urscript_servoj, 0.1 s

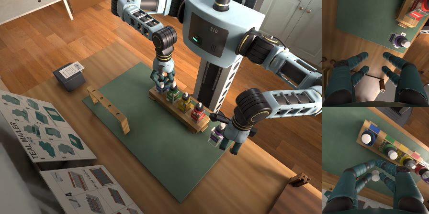R joints 106 21 -90 107 -75 91 145, 379 -9 1000, 1 0 -100, -51 86 -1, 0, tips 18 -6 129, 19 7 128, -19 15 131, -19 -15 131. L joints 113 74 -97 105 -80 103 -128, 432 364 1025, -1 0 -100, -94 -35 0, 30, tips 19 24 131, 19 -23 131, -19 -23 131, -19 23 131. Torso joints 648. Base. Camera 803 404 1659, -40 -40 -83, -71 70 1
servoj([1.8502, 0.3748, -1.5769, 1.8730, -1.3054, 1.5877, 2.5376]) # right
rq_move(255) # right
set_thumb([0.018, -0.006, 0.129]) # right
set_index([0.019, 0.007, 0.128]) # right
set_middle([-0.019, 0.015, 0.131]) # right
set_ring([-0.019, -0.015, 0.131]) # right
servoj([1.9741, 1.2961, -1.6910, 1.8316, -1.3956, 1.8064, -2.2321]) # left
rq_move(186) # left
set_thumb([0.019, 0.024, 0.131]) # left
set_index([0.019, -0.023, 0.131]) # left
set_middle([-0.019, -0.023, 0.131]) # left
set_ring([-0.019, 0.023, 0.131]) # left
set_torso([0.648])
set_base([0.000, 0.000, 0.0000])

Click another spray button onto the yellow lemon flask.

servoj([1.8794, 0.1440, -1.5373, 1.7937, -1.2614, 1.5732, 2.6934]) # right
set_thumb([0.018, -0.003, 0.127]) # right
set_index([0.019, 0.002, 0.125]) # right
set_middle([-0.019, 0.001, 0.126]) # right
set_ring([-0.019, -0.001, 0.126]) # right
rq_move(184) # left
set_thumb([0.019, 0.023, 0.131]) # left
set_ring([-0.019, 0.022, 0.131]) # left
